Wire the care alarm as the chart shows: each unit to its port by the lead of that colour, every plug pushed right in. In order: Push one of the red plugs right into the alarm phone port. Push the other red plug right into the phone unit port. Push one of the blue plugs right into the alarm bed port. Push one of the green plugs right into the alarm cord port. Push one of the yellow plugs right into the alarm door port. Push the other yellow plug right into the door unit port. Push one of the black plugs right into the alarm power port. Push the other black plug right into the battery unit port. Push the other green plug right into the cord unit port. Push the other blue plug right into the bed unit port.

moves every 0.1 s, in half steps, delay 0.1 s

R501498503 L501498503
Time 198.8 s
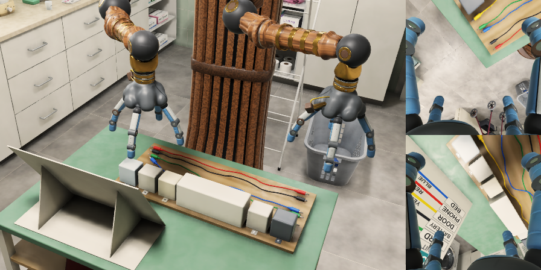C532 R469679537500600500596500470195t500390679i609500679m500609679r391500679e436615636 L601667511500600500404500529196t500610679i610500679m500390679r390500679e539604594

Li503500499r497500499
Li513500495r487500495
Li523500489r477500489
Li529500483r471500483
Li523500484r477500484
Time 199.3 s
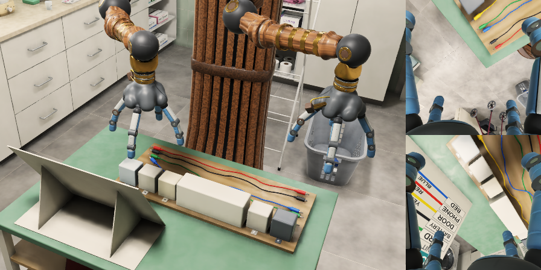C532 R469679537500600500596500470195t500390679i609500679m500609679r391500679e436615636 L601667511500600500404500530196t500610679i627500672m500390679r373500672e539604594

Li513500490r487500490
Li506500495r494500495
Lr496500496
hold
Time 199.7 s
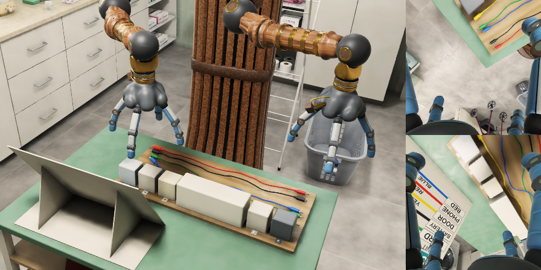C532 R469679537500600500596500470195t500390679i609500679m500609679r391500679e436615636 L601667511500600500404500529196t500610679i644500659m500390679r356500659e539604594

Ri503500499r497500499
Ri513500494r487500494 Lr496500496
Ri523500489r477500489
Ri526500486r474500486
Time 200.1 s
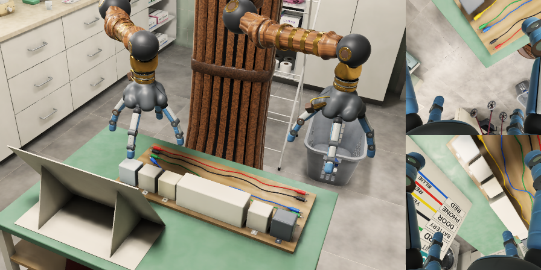C532 R469679537500600500596500470195t500390679i617500676m500609679r383500676e436615636 L601667511500600500404500529196t500610679i644500659m500390679r358500661e539604594

Ri521500486r479500486
Ri514500489r486500489
Ri509500493r491500493
hold
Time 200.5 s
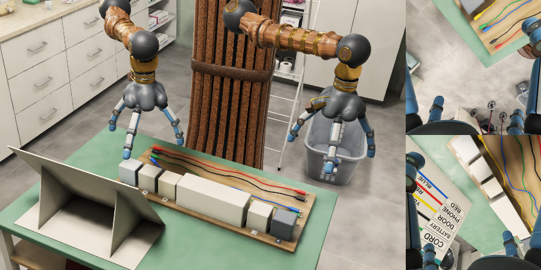C532 R469679537500600500596500470195t500390679i643500660m500609679r357500660e436615636 L601667511500600500404500529196t500610679i644500659m500390679r357500660e539604594

Rt500501500 Lt500499500m500501500r497500497
R503500503498502499500t500506500m500494500 L500502506500506500500t500494500m500506500
R507502503497508501500t500511500m500489500 L499506515500518500500t500488500m500512500
R514504503497512503500t500511500m500489500 L500512523497530501500t500489500m500512500
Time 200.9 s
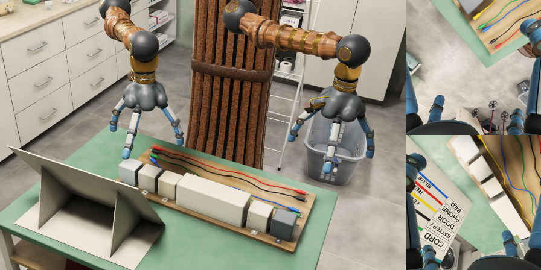C532 R470680537500600499595500469191t500394679i644500659m500606679r356500659e436616636 L601667511500600500406500533191t500605679i644500659m500395679r358500661e539604595

R520506503495516502500t500509500m500489500 L499518530497540501500t500491500m500511500
R522506504495518502500t500506500m500489500 L498520533499546502500t500494500m500511500
R520506503495518502500t500505500m500489500 L498520533499548502500t500495500m500511500
R521508501495518502500t500505500m500489500 L499522532499546502500t500495500m500511500
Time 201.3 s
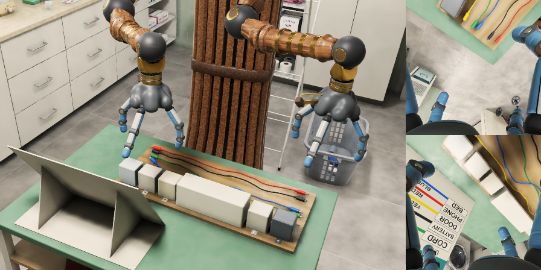C532 R474681537498600497591500457165t500406679i644500659m500591679r356500659e439618638 L601671517499600499421500561164t500593679i644500659m500410679r358500661e542612602

R521510501495518502500t500507500m500489500 L499522532500546500500t500493500m500511500
R521508501494518504500t500508500m500489500 L498522533499546502500t500492500m500511500e521530536
R520508503494518504500t500508500m500489500 L498522533499546502500t500492500m500511500e521528534
R522508504495518502500t500508500m500489500 L498522533499546502500t500492500m500512500
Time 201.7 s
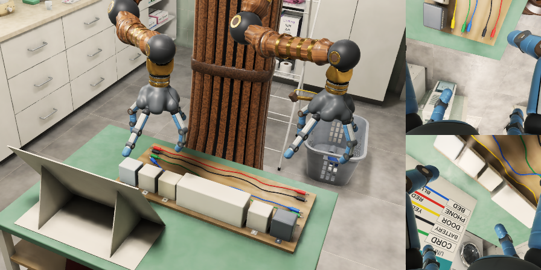C532 R478683537495600493584501445143t500415679i644500659m500577679r356500659e443620639 L600676524499600499447500585142t500585679i644500659m500423679r358500661e547620612

R521508501495518502500t500508500m500489500 L498524533499546502500t500492500m500512500
R521510501494518504500t500508500m500488500 L499528532501546503500t500492500m500512500
R522512504494518504500t500508500m500488500 L499530532501546503500t500492500m500512500
R522514504494518504500t500508500m500488500 L498534533499546502500t500492500m500512500
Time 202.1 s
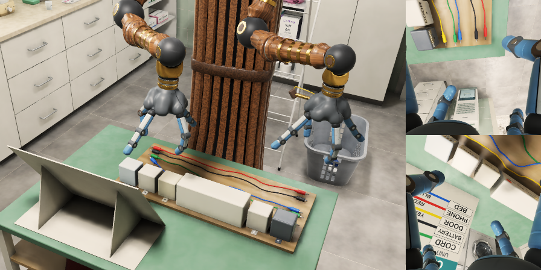C532 R482686537491599491575500434119t500425679i644500659m500564679r356500659e447622639 L600682530498600499481500598118t500574679i644500659m500437679r358500661e554627622

R521514501494518504500t500510500m500487500 L498536533499546502500t500489500m500512500e540524541
R521514501496518505500t500512500m500487500 L496544533501548503500t500488500m500513500
R518518503496518505500t500512500m500487500 L496552533501546503500t500488500m500513500
R519524501496518505500t500513500m500487500 L499566532501542503500t500487500m500513500
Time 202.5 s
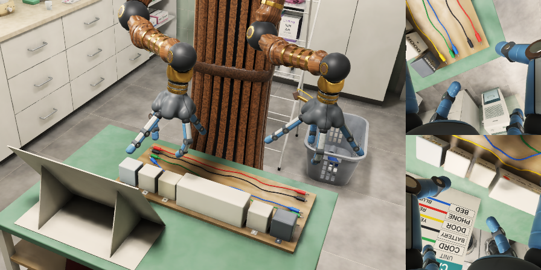C532 R487689537487598489565500424091t500438679i644500659m500549679r356500659e451623639 L599691537497600500517500599090t500561679i644500659m500452679r358500661e564634633

R518530503497516503500t500513499m500487499 L498580529501538503500t500487500m500513500e553518535
R514530503497512503500t500513499m500486499 L499582521501528503500t500487500m500513500e538510523
R507528503497506501500t500513500m500487500 L500574513499514502500t500487499m500513499e520504510
R501522503t500512500m500488500 L499556508499504502500t500487499m500514499
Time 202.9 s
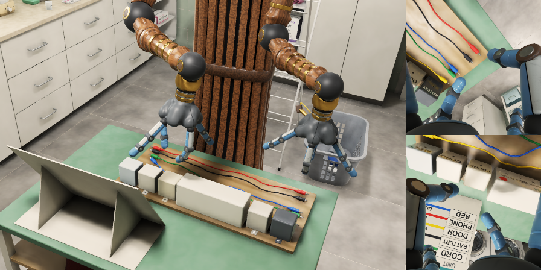C532 R490696537483598489556500417059t500455679i644500659m500533679r356500659e455624638 L599708542496600502541499591058t500545679i644500659m500467680r358500661e576638641

R499516504t500511500m500489500 L498538506t500487500m500506500
R499508504t500512500m500494500 L499518504t500489500m500505500
Rt500512500m500496499 L499506504t500488500m500504500
Rt500512500 Lt500499500m500503499
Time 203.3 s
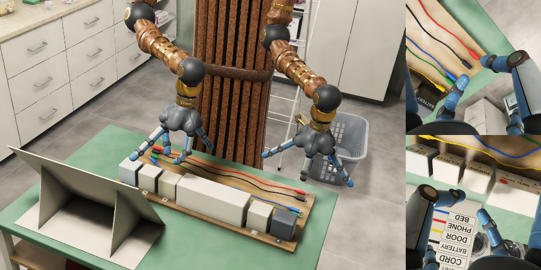C532 R490699536483598488556500417032t500470679i644500659m500522679r356500659e456624638 L599716542496600502542500591033t500529679i644500659m500477679r358500661e578638642

Rt500503498i501500499m500492497r499500499 Lt500493496i499500500m500515493r498500498
R499498502t500508494i498500502m500482490r502500502 Lt500497500i502500498m500501500r496500496
Rt500502499i502500498m500498499r498500498 Lt500497501i502500498
Rt500508498i500500499m500494497r500500499 Lt500499502
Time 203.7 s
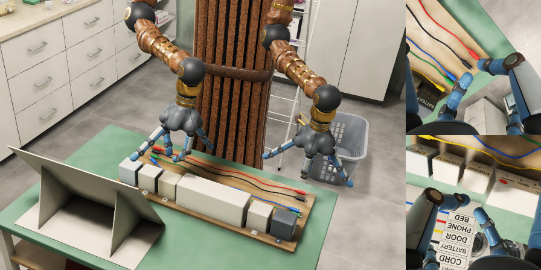C532 R490699536483598488556500417010t500480675i643500661m500510673r357500661e456624639 L599716542496600502542500591019t500522678i642500661m500484677r359500662e578638642

R499496504t500512495i497500502m500489493r503500502 L497496507t500498499m500503499
Rt500515492i493500505m500483488r507500505 Lt500498500i505500496m500499500
Rt500492504i507500494m500511506r493500494
Rt500490506i513500489m500516509r487500489 Li503500497m500497501
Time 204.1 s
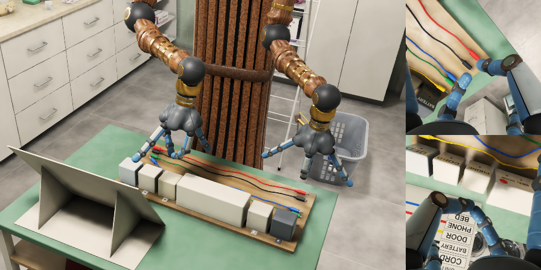C532 R490699537483598488556500417000t500490672i634500668m500504670r366500668e456624639 L599716542496600502542500591019t500521678i645500659m500482678r359500662e578638642

Ri513500489r487500489
R499500504i505500496r495500496
R499508504t500500501e496504492 L499506504e497508497
R499524504e496520492 L499522504e497524497
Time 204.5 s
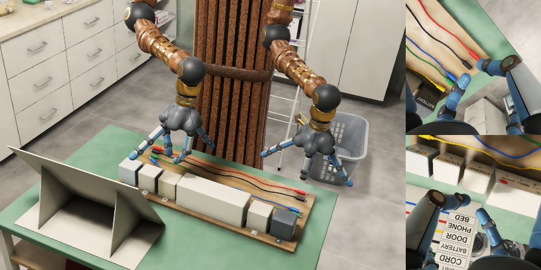C532 R490699537483598488556500417020t500479678i646500657m500520679r354500657e456624639 L599716542496600502542500591021t500521679i646500657m500480679r359500662e578638642

R497536501i501500499r499500499e498534493 L500536506e496538499
R499540502e500540494 L500540504e496542499
R499532502e500536494 L499534504e497538497
R499518504e500520496 L499518504e497522497
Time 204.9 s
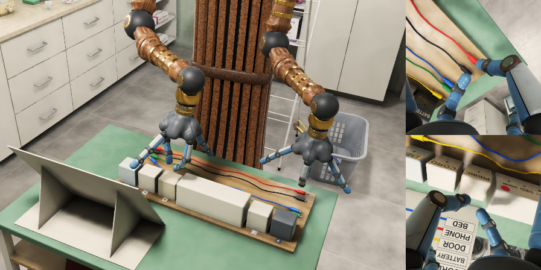C532 R490708537483598488556500417020t500480679i644500659m500520679r356500659e456631638 L599724542496600502542500591021t500521679i646500657m500480679r359500662e578645643

R499504504 Le495506496
hold
hold
hold
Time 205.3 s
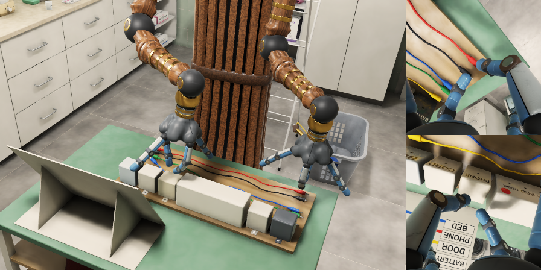C532 R490709537483598488556500417020t500480679i644500659m500520679r356500659e455634639 L599726542496600502542500591021t500521679i646500657m500480679r359500662e578648642

Rt500501500 L499502504
R499500502t500505500m500495500 L499516504t500495500m500505500
R499502502t500505500 L498532506
R499504502t500505500m500495500 L498536506498502499500t500495500m500505500
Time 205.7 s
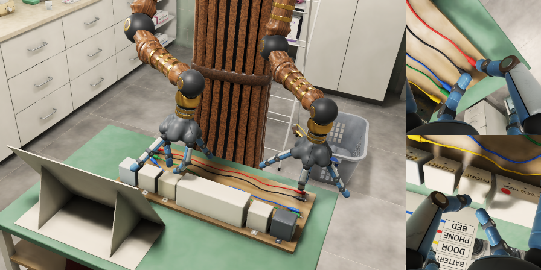C532 R490709537483598488556500417016t500483679i644500659m500518679r356500659e455634638 L599728542496600502542500591017t500518679i646500657m500482679r359500662e578648642

R499508502t500505500m500495500 L500532504t500499500m500501500
R499514502t500505500m500495500 L500524504t500496498i497500503m500506497r496500497
R499518502t500506500m500494500 L499514504t500498500i500500501m500502500r495500495
R499520502t500506500m500494500 L504504500t500498499i499500501m500503499r496500496
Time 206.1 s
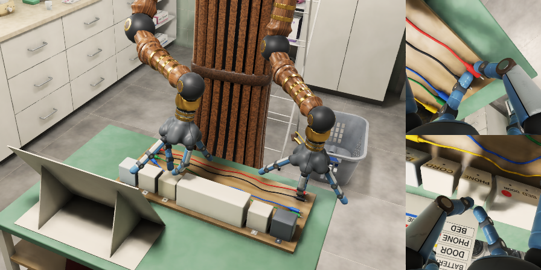C532 R490712536483598488556500417004t500489679i644500659m500513679r356500659e456634638 L599735542496600502542500591008t500514678i646500658m500486678r358500661e579648642

R499520502m500494500 L512504496t500496498i497500503m500507497r501500501
R502520501500502500500t500504498i501500499m500494497r499500499 L528504489500502500500i494500505r508500506
R499520502t500506497i498500502m500491495r502500502 L541504483i493500506m498506497r508500506
R500516500t500503498m500495497 L546502481500502500500i494500505r508500506
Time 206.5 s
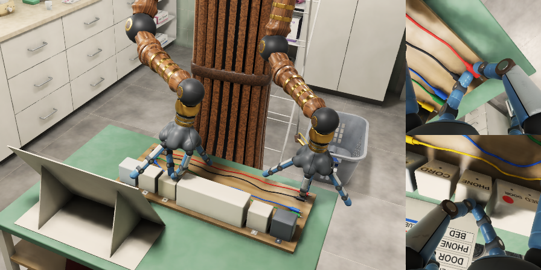C532 R490717537483598489555500417000t500493680i644500659m500508680r356500659e457634638 L602735540496600502543500590006t500513678i641500662m501487678r360500663e578648639

R501518503t500506497i498500502m500492496r502500502 L548500482i494500504r508500505
R501522503t500508496i495500504m500489494r505500504 L538498484i496500503r508500505
R501524503i492500506r508500506 L526496486r508500505
Ri492500506r508500506 L512496492i496500503r505500504
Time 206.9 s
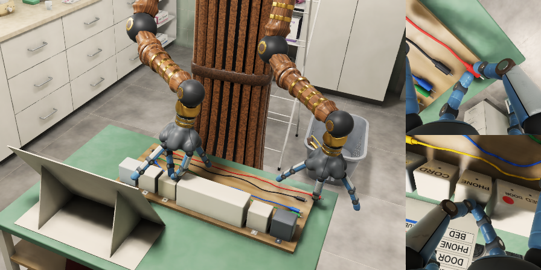C532 R490717536482598489555500417000t500493679i639500663m500508679r361500663e457633637 L611735537495600502544500590007t500514678i634500667m500487678r370500669e575645630

Rt500507496i492500506m500490495r508500506 Lt500496498i497500502m500506497r504500503
Ri492500505r508500505 Li499500501r503500502
Ri495500503r505500503
hold
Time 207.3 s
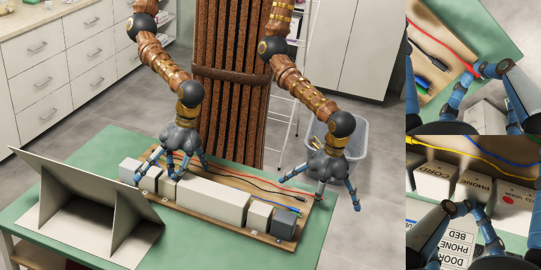C532 R490717536482598489555500417000t500493679i629500671m500507679r371500671e457633637 L612735536496600502544500590007t500514678i632500669m500487678r374500672e575645628

Ri496500502r504500502 Li501500499
L501498498
Ri495500503r505500503
Ri495500502r505500502 Li498500501
L498498499
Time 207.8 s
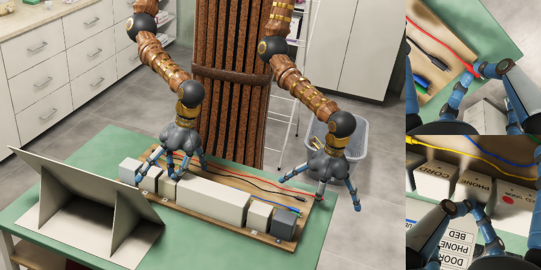C532 R490717536482598489555500417000t500493679i624500673m500507679r376500673e457633637 L613735536496600502544500590007t500514678i633500668m500487678r375500673e575645628

Li496500502
Ri499500501r501500501 Li496500502
Lt500497499i499500501m500504498
L499498502498500499500t500499500i502500499m500501500
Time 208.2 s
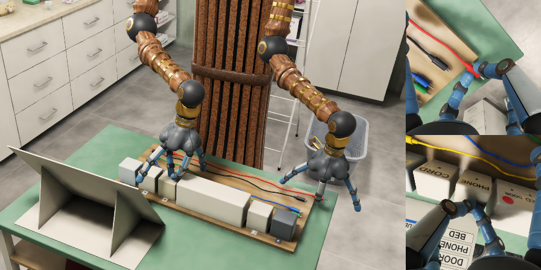C532 R490717536482598489555500417000t500493679i621500675m500507679r379500675e457633637 L612734536496600502544500590007t500514678i628500671m500487678r375500673e575645628

L499498502499500497500t500501500m500499500
L500498500499500497500t500502500m500498500
L498500499498500495500t500502499m500498499
L497504501496500494500t500504500i503500498m500495500r496500498e498502510
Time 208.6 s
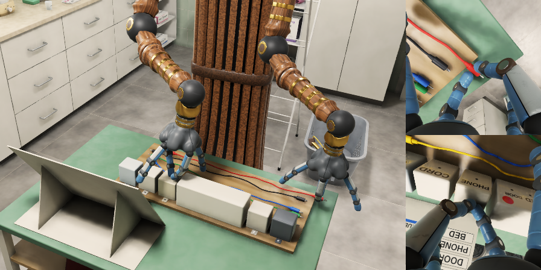C532 R490717536482598489555500417000t500493679i620500675m500507679r380500675e457633637 L612734535497600501544500590010t500515679i630500670m500486678r375500673e575645629

L499506502498500495500t500504500i509500493m500495500r488500492e498502510
L499508502498500495500i512500491m500496501r485500489e502502507
L499508502i511500492r486500490
Lt500501500i507500494r490500492
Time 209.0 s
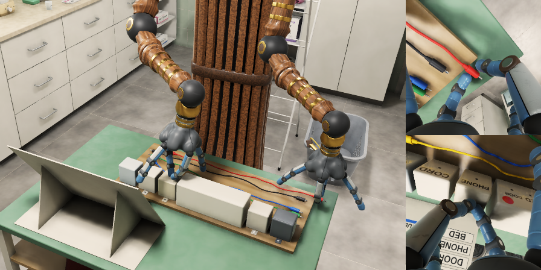C532 R490717536482598489555500417000t500493679i620500675m500507679r380500675e457633637 L613736536502600499544500590019t500519678i640500662m500481678r363500664e575646632

Li503500497m500499500
Li503500497r498500498
Lr495500496
Li505500496r495500496
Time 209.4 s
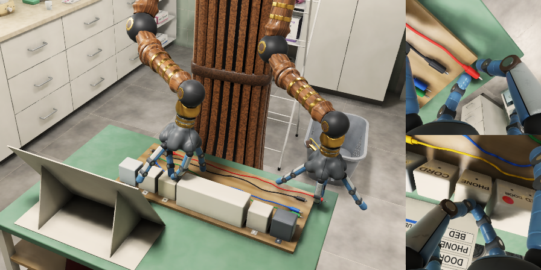C532 R490717536482598489555500417000t500493679i620500675m500507679r380500675e457633637 L612736536501600499544500590020t500520678i642500661m500480679r358500661e575646632

Lt500496500m500504500
hold
Lt500496500m500505500
Lt500496500m500505500
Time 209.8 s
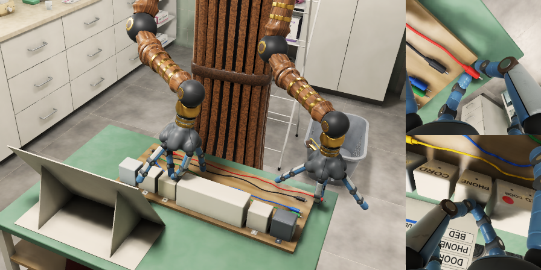C532 R490717536482598489555500417000t500493679i620500675m500507679r380500675e457633637 L612736536501600499544500590014t500517679i646500658m500483679r355500659e575646632

Lt500496500m500505500
Lt500498500m500501500
Lt500491494i498500502m500516490r501500500
Lt500481487i494500505m500530478r504500503
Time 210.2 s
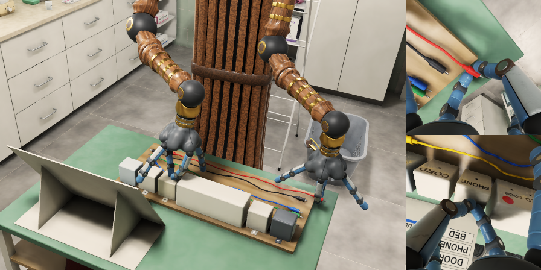C532 R490717536482598489555500417000t500493679i620500675m500507679r380500675e457633637 L612736536501600499544500590010t500514679i646500657m500485680r356500659e575646632

Lt500474480i492500506m500539468r507500506
Li492500506m500537470r507500505
L500490500t500475482i492500506r505500504
L500476500499500497500i492500506r505500503
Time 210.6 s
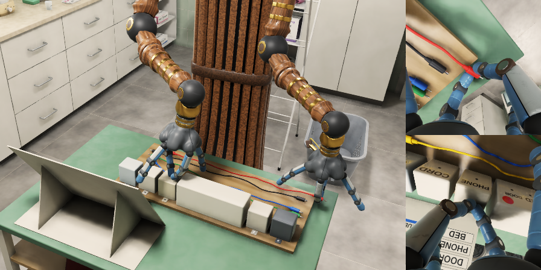C532 R490717536482598489555500417000t500493679i620500675m500507679r380500675e457633637 L612736536501600499544500590006t500512677i637500664m500487678r366500667e575646632

L497462501498500495500i492500505r506500504
L497452501496500492500i492500505
L499460502i492500505r506500504
Li492500505
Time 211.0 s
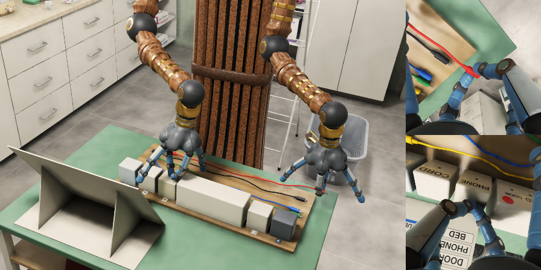C532 R490717536482598489555500417000t500493679i620500675m500507679r380500675e457633637 L612727535506600497544501590006t500512677i628500671m500487678r372500671e578647636

L500498500500500500500i492500504
hold
Li496500502r500500499
L499498502t500476483i496500501r499500499
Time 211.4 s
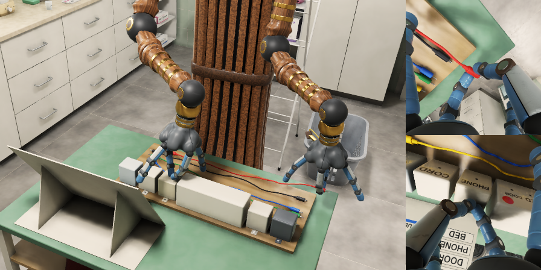C532 R490717536482598489555500417000t500493679i620500675m500507679r380500675e457633637 L612726535506600497544501590006t500512677i619500676m500487678r376500674e578647637

Li506500495m500538470r494500496
Li508500495r494500495
Li512500493r494500495
Li513500492r494500495
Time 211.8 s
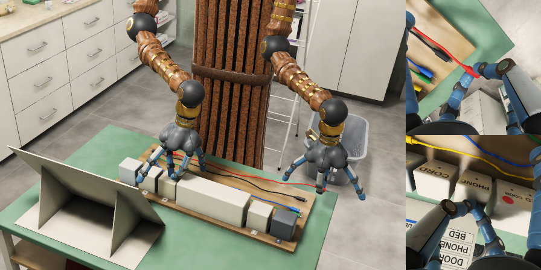C532 R490717536482598489555500417000t500493679i620500675m500507679r380500675e457633637 L612726535506600497544501590006t500513677i623500672m500487678r371500670e578647637

Li511500492r493500494
Li510500492r493500494
Li508500494r493500494
hold
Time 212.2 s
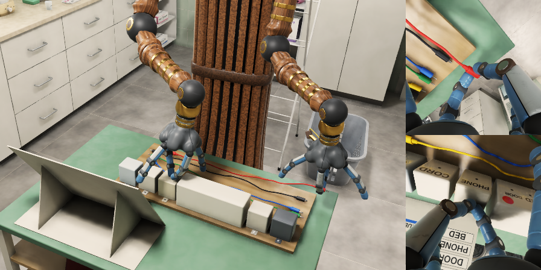C532 R490717536482598489555500417000t500493679i620500675m500507679r380500675e457633637 L612726535506600497544501590006t500513677i636500663m500487678r364500664e578647637

hold
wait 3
L499502502
hold
hold
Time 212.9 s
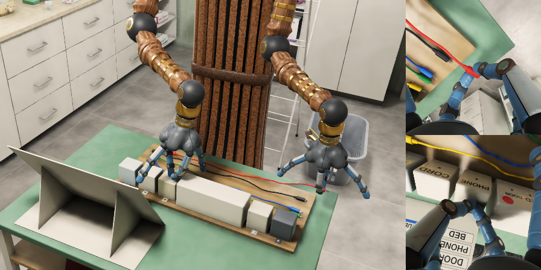C532 R490717536482598489555500417000t500493679i620500675m500507679r380500675e457633637 L612726535506600497544501590006t500513677i640500661m500487678r360500661e578647637

hold
L489478500499508497500
L475460499498516495500
L454458498496530492500e527508530
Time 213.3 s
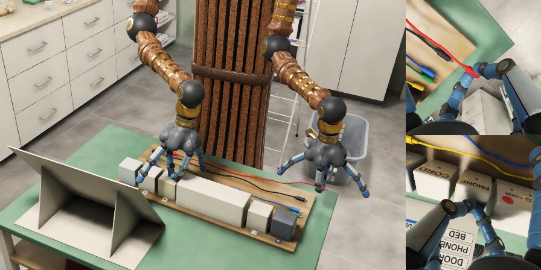C532 R490717536482598489555501417000t500493679i620500675m500507679r380500675e457633637 L611723535507600496548501588006t500513677i640500661m500487678r360500661e579648638

L439466496496544494500
L429476495497550497500
L429484495499550497500
L429488495498550499500
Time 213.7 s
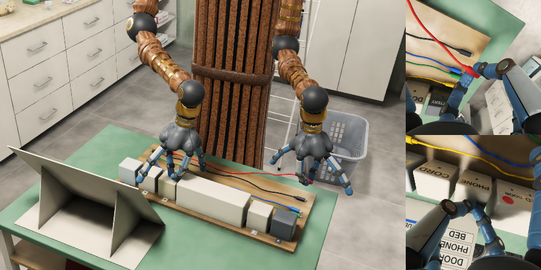C532 R490717536482598489555500417000t500493679i620500675m500507679r380500675e457633637 L598717534509599490573500568006t500513677i640500661m500487678r360500661e588649645

L429490495498550499500
L429490495496552499500
L430490493496550500500
L430492493497550501500
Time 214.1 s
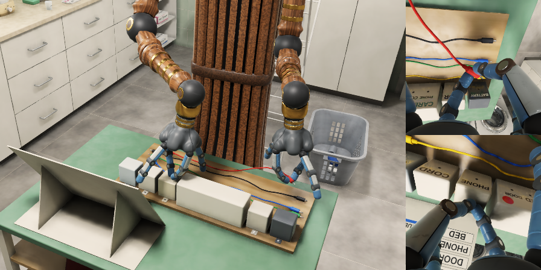C532 R490717536482598489555500417000t500493679i620500675m500507679r380500675e457633637 L582714532506599485594499535006t500512677i640500661m500487678r360500661e591649646

L428492492497550501500
L430492493496550500500
L429492495496550500500
L430498493497550501500e459496495
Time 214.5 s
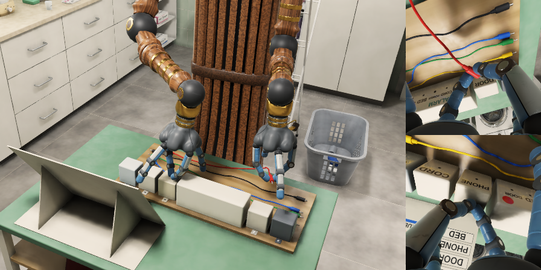C532 R490717536482598489555500417000t500493679i620500675m500507679r380500675e457633637 L567713530500598481600500496006t500512677i640500661m500487678r360500661e588649645

L431506491497548501500e450494492
L434528488497544501500e452494491
L444550485497538501500e456494488
L464560487497522501500e466494487
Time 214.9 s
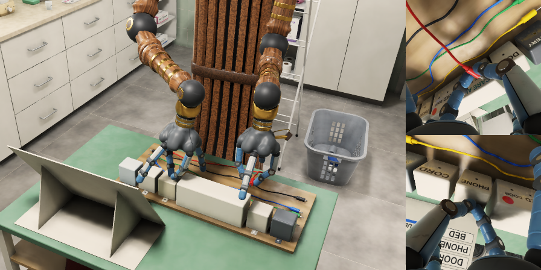C532 R490717536482598489555500417000t500493679i620500675m500507679r380500675e457633637 L552717528492598482592500462006t500513677i640500661m500487678r360500661e578648644

L486560491e479494492
L500546496e489496494
L501528498e493498495
L500514500
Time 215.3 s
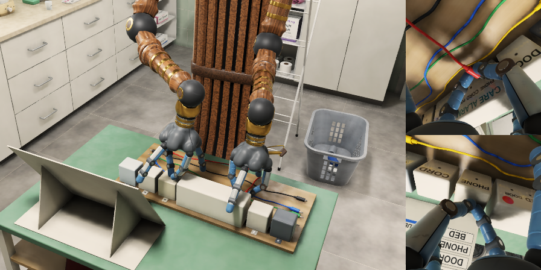C532 R490717536482598489555500417000t500493679i620500675m500507679r380500675e457633637 L548728526491598482590500456006t500512677i640500661m500487678r360500661e572647641

hold
hold
L502500501
hold
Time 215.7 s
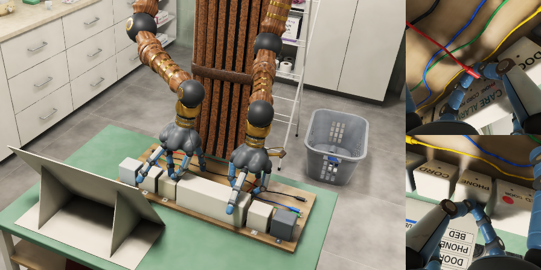C532 R490717536482598489555500417000t500493679i620500675m500507679r380500675e457633637 L548729526491598481590500456006t500512677i640500661m500487678r360500661e572647641

hold
hold
L502500501
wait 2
L500500500
hold
L498500499500502500500
L496500499500506500500
